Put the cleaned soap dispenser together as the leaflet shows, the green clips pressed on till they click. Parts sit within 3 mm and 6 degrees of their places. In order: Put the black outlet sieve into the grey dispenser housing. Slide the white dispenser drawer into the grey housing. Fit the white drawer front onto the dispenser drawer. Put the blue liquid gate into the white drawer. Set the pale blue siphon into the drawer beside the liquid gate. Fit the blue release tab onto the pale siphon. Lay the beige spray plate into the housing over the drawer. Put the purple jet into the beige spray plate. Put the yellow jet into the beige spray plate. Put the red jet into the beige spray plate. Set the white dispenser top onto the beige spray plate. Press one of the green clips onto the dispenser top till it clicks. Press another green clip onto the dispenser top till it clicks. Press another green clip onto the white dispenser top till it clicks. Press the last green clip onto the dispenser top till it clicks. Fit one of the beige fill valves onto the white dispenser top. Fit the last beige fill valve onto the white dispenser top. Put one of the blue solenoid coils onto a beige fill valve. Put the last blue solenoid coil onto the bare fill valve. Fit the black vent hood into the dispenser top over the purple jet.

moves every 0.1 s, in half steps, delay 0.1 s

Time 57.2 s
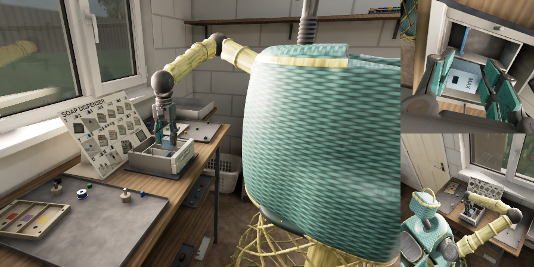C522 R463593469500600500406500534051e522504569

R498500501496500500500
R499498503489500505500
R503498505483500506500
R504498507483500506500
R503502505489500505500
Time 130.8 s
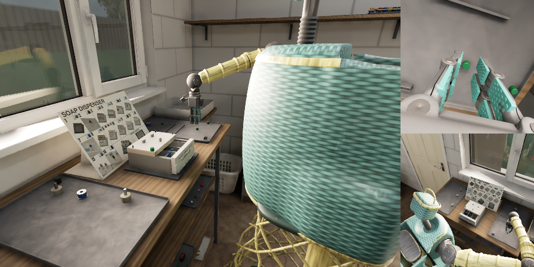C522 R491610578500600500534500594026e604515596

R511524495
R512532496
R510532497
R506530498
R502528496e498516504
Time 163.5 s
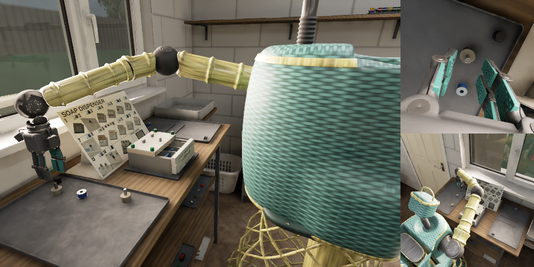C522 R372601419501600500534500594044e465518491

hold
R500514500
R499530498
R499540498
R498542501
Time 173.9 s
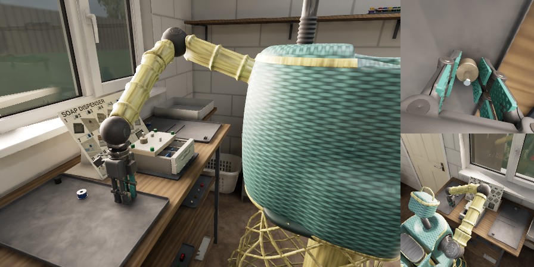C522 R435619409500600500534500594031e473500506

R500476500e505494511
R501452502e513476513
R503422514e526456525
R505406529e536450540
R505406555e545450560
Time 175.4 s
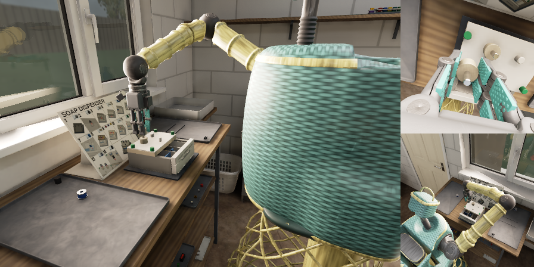C522 R441578465500600499534501594030e510483553

R509488614e571514567
R509522598e553526557
R507552577e533534544
R503560546
R500552518
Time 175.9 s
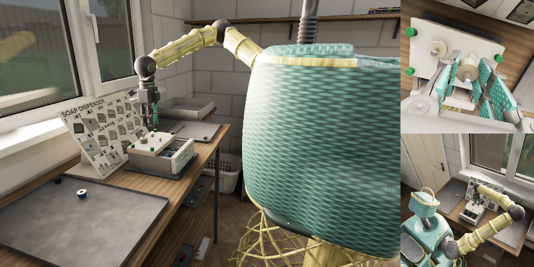C522 R443583490500600499534501594030e526488569

R501528502
hold
hold
R500500500
hold
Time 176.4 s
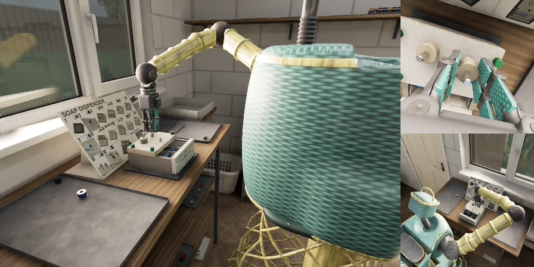C522 R444588492500600500534500594030e525491570

R499506498
R499510498
R500512500
R500512500
R500516500e496512504
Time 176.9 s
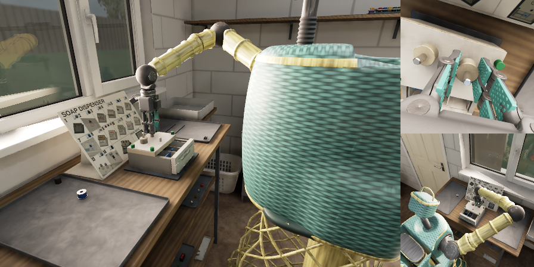C522 R443590492500600500534500594030e525491570

R499518498e494514505
R499518498
R500516500
hold
hold
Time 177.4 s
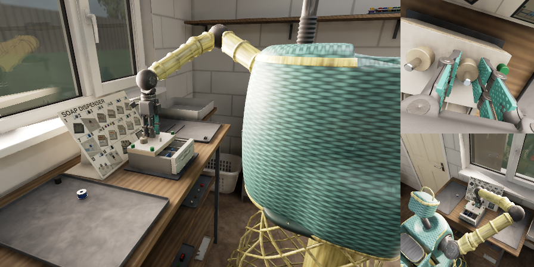C522 R443595492500600500534500594030e523494571

hold
hold
R499500498500500500510
hold
hold
hold
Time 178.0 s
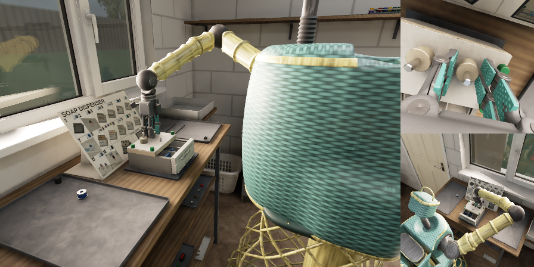C522 R443595491500600500534500594041e523494571

R502486499
R502462499
R500430500e522472500
R499402498e528464497
R486410476e504464480
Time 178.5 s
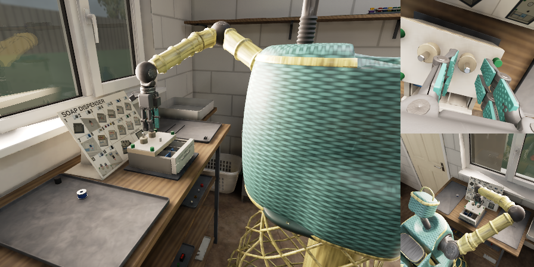C522 R443584492500600500534500594041e526490570

R462450436e454474452
R440494405e416488430
R432522393e403500421
R435534396e405512420
R440540398e406520419
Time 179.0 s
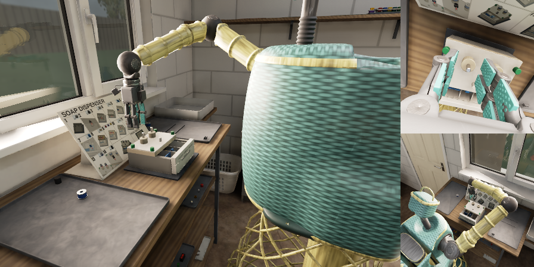C522 R431577472501600500534500594041e513485557

R439544399e412524417
R435544396e416526412
R435544396e420534410
R438542397e426536409
R439544399e431538407
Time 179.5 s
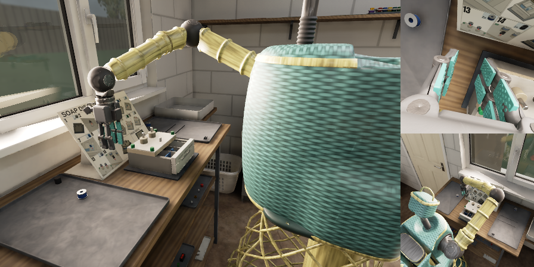C522 R414588445501600500534499594041e490491534

R436546398e436540402
R439550401e441546404
R443554408e448552410
R455556427e459550427
R470552453e473540451
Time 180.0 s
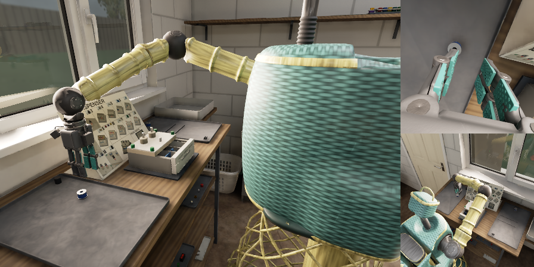C522 R398601419501600500534499594041e473503508

R484538477
R496520493
hold
hold
hold
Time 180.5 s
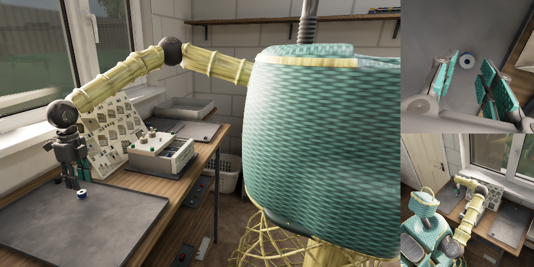C522 R396607415500600500534500594041e469509501

R500514500
R500528500
R500536500
R500536500e494524501
R502536499
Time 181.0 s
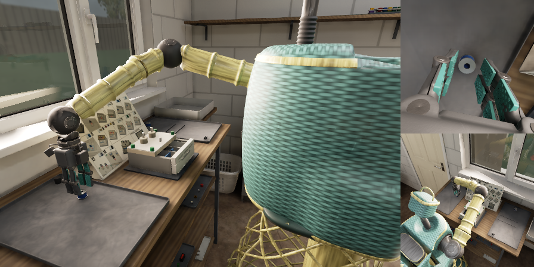C522 R396613415500600500534500594041e468511500

R502532499
R500518500
hold
hold
R502500499
hold
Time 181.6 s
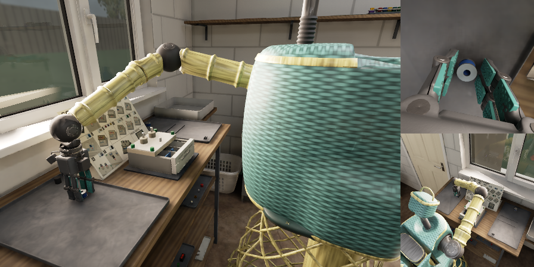C522 R396619415500600500534500594041e467515500

hold
R500500500500500500460
hold
hold
hold
R500486500
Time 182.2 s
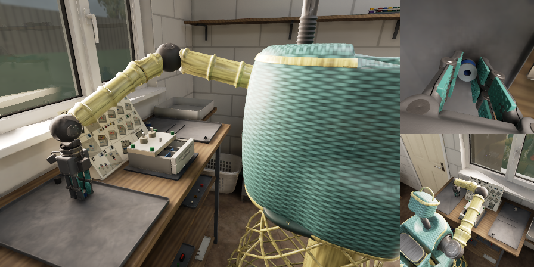C522 R396619415500600500534500594026e467515500

R501462502
R512438516e516466528
R530424543
R548424570
R558430585e553440592
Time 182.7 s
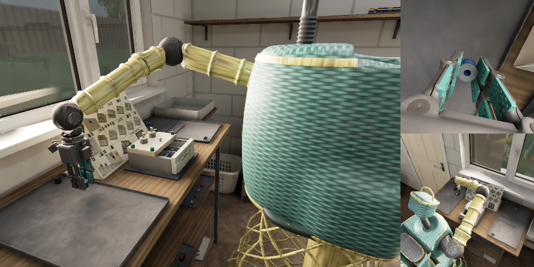C522 R399608419500600500534500594026e471507506

R563440591e557452597
R562446594e562454594
R565448595e568456591
R564448593e571460590
R565448595e577464587
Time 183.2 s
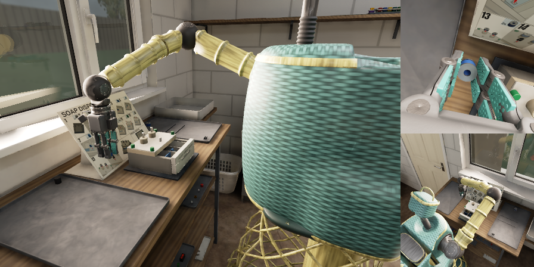C522 R415592442499600499534501594026e487493530

R564448593e582466584
R564452593e585470581
R565460591e584480579
R554480578e570492566
R536506556e544502543
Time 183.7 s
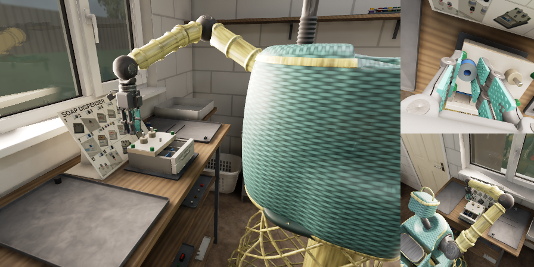C522 R432579467499600499534501594026e509485553

R519518529e520508523
R506512508
hold
hold
hold
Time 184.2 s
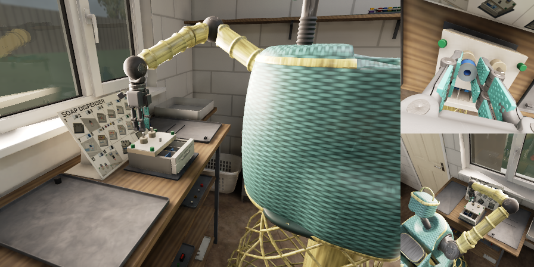C522 R437580475500600500534500594026e515486559

R500508500
R500514500
R500514500
R500512500
R500520500
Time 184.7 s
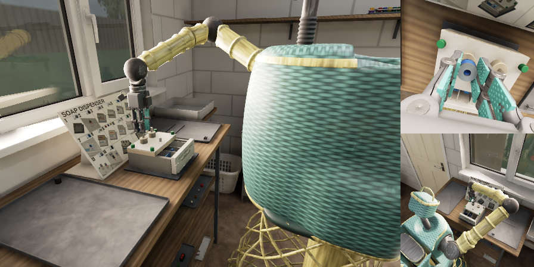C522 R437582475500600500534500594026e514486559

R499526498
R499526498
R501520497e493514504
R502510499
hold
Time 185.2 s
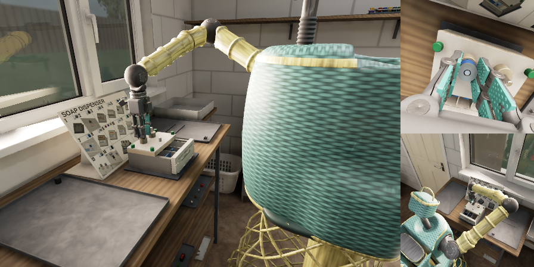C522 R437588475500600500534500594026e512489559

hold
hold
R499502498500500500514
hold
hold
hold
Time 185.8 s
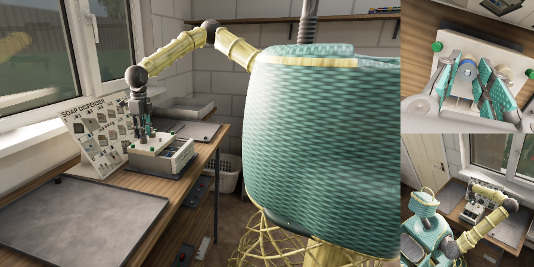C522 R437589475500600500534500594040e512489559

R500484500
R500458500
R500428504e524472504
R500406513e535468507
R498418546e545478522
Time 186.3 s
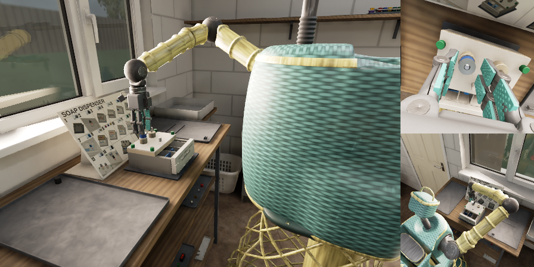C522 R437581475500600500534500594040e515485559

R493458589e552502541
R489498622e554524556
R489520631e553534556
R489526626e550536551
R488526624e545536545
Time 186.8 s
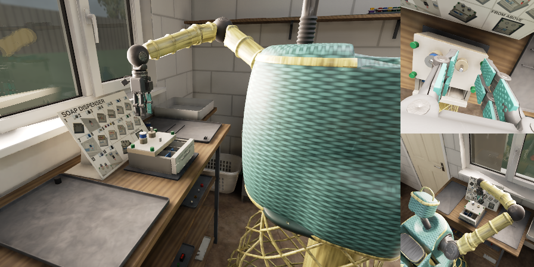C522 R435571499500600499534501594040e528487570

R490528623e543534541
R489530626e538534537
R489532626e534536532
R488530624e532534529
R487530622e526534525
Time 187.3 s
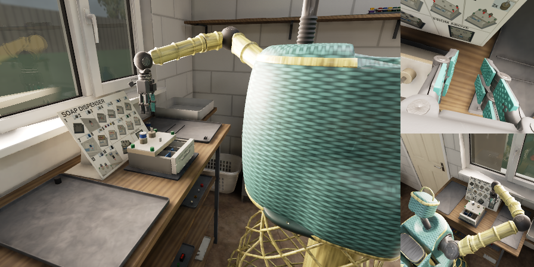C522 R432579533500600499534501594040e540497581

R487530622e521532521
R483532622e513534518
R480534622
R474538618
R466542615e481536503
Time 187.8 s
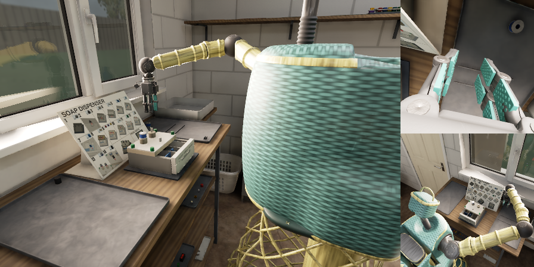C522 R429588567501600499534501594040e545506587

R457548606501500502500e466544499
R450560592e452548493
R455564567
R471562537
R487542513
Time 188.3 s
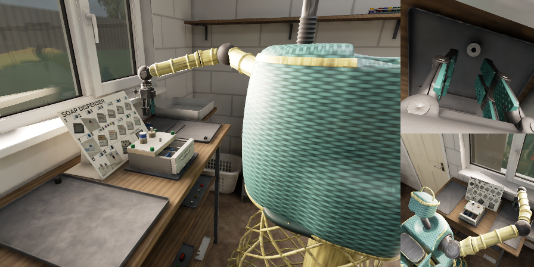C522 R419602593501600499534501594040e535517586

R494518501
R498502496
hold
hold
hold
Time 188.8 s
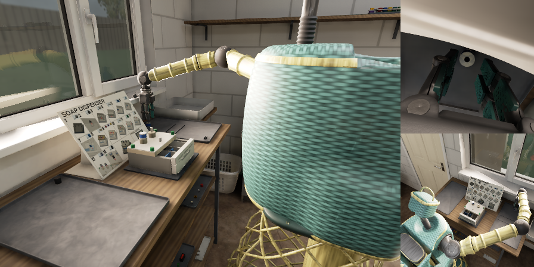C522 R417608595500600500534500594040e533520585

hold
R498498496
hold
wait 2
R497512499
R496526500
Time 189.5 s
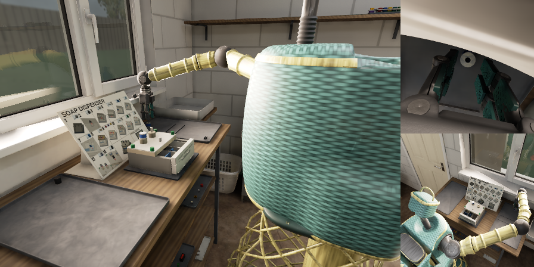C522 R417608595500600500534500594040e533519585

R496536500e491522500
R496538502e494524501
R500536500e494520501
R499532498e496516500
R499518498
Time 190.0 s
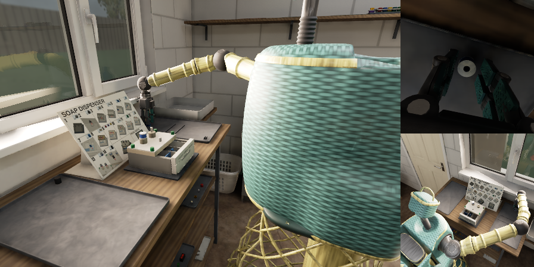C522 R416617595500600499534500594040e531524585

hold
hold
R501498497
R501500497500500500460
hold
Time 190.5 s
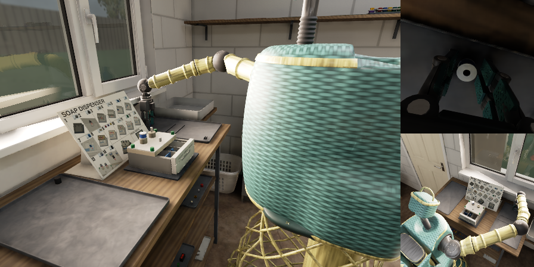C522 R416619595500600500534500594040e530526585

hold
hold
R499494498
R501474497
R504452491
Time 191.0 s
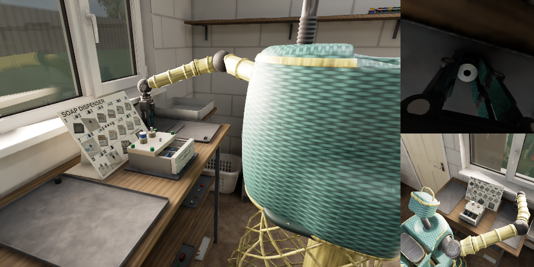C522 R416619595500600500534500594027e531525585

R520438463
R536438433e541456511
R549446413e550464515
R555454404e546464513
R556464401e542464508
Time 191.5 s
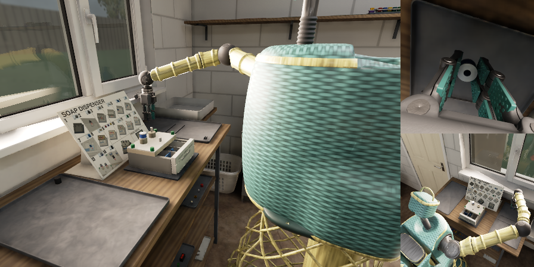C522 R423605583499600500534500594027e539516587

R557466398e538466505
R558468396e533470504
R555468395e525474501
R550468393e514476497
R543466394e505472493
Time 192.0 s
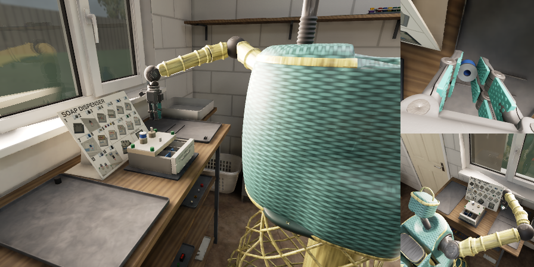C522 R437596556499600500534500594027e549507589

R535464391499500498500e493468486
R529464387e482468482
R517462386e470466475
R508460386e460462469
R499460386e450462462
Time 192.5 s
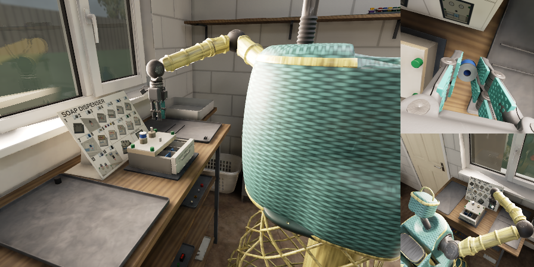C522 R446587527500600500534500594027e547498585

R492460385e443464457
R489470387e439468454
R489480396e441474453
R491500424e451488464
R495516453e465502479
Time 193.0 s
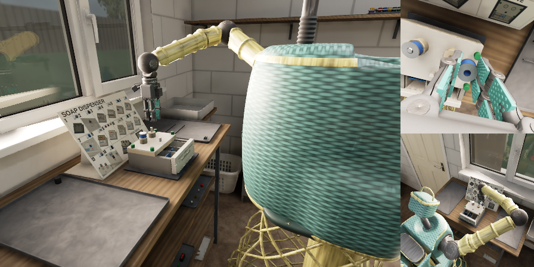C522 R444578498500600500534500594027e532489573

R496514479
R499506494
hold
hold
hold
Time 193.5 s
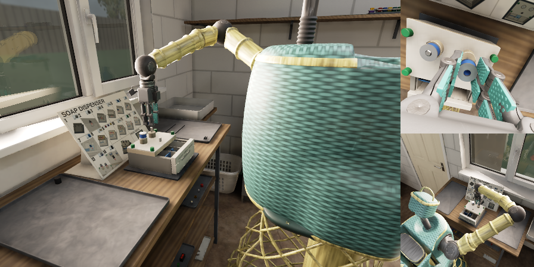C522 R443580491500600499534501594027e527489571

hold
R501500502
hold
hold
hold
R499506498
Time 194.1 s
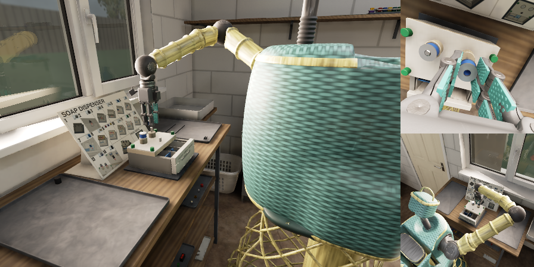C522 R443581492500600499534501594027e528489571

R499512498
R500514500
R500514500
R500518500
R502524499
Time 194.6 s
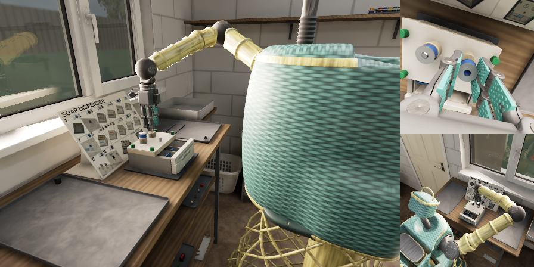C522 R443584492500600499534501594027e527490571

R502526499e492514502
R499520498e492514502
R499510498
hold
hold
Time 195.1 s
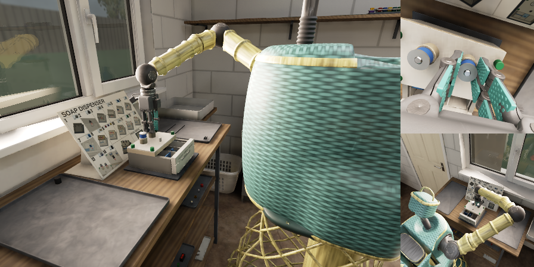C522 R443589491500600499534501594027e525492571

R500500500
R500500500500500500510
hold
hold
R500500500
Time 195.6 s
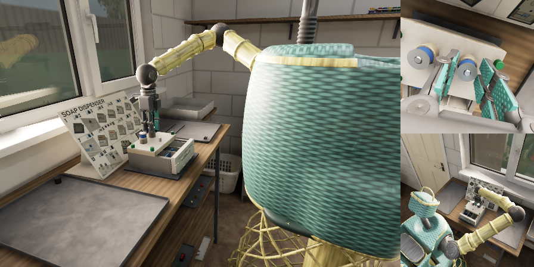C522 R443589492500600499534501594037e525492571

R500496500
R500474500
R499446498e513478496
R493414495e516468492
R482398487e509460482
R453406468e476460461
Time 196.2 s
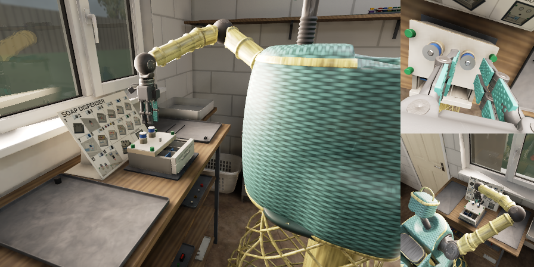C522 R442575491500600499534501594037e528488570

R425426448e444470441
R405444435e423480426
R401452431e419486422
R402456433e420492419
R401458431e420496415
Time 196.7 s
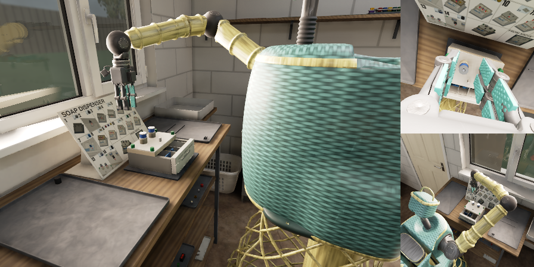C522 R421557477501600499534500594037e514480555

R399462432e422500411
R396462431e427502407
R399460432501500502500e429508401
R399460432e431512396
R398464430e432518391
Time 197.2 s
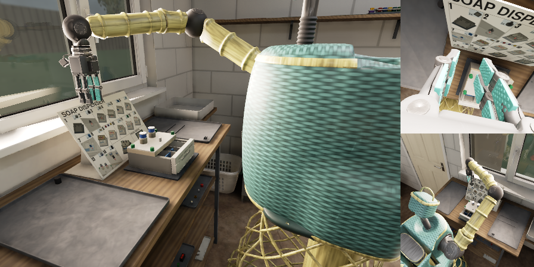C522 R394546459501600500534500594037e494481531

R396472431e433524384
R397498433e434540381
R403530434e438556384
R423570449e447566410
R445600465e460568446
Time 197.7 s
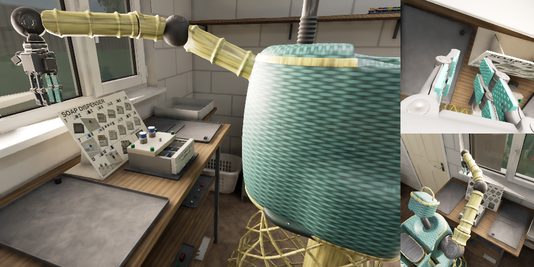C522 R368546441501600499534500594037e476490499

R469616482e472562480
R486616494e481552503
R496596500e488540512
R498566501e493528513
R500534500
